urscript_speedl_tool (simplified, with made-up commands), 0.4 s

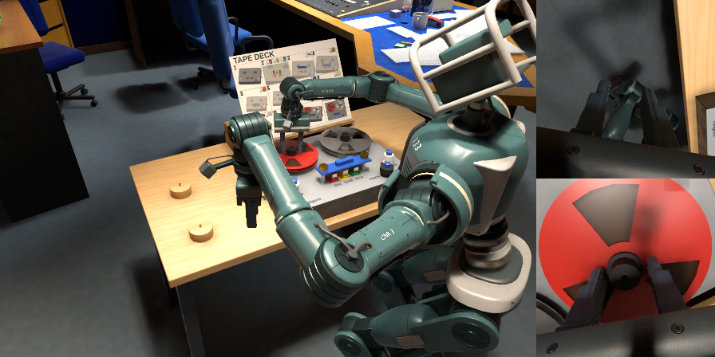R 63 721 1160, 0 100 0, -100 0 -3, 43. L -45 585 672, -1 100 0, 5 0 100, 32. Base. Camera 838, -1 59 81, 100 2 0

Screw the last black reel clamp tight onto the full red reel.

right: speedl(in_tool([0.000, 0.000, 0.000, 0.00, 0.00, -2.00]), a=5)
right: rq_move(155)
left: speedl(in_tool([0.000, 0.000, 0.000, 0.00, 0.00, 0.00]), a=5)
left: rq_move(181)
set_base([0.000, 0.000, 0.000])
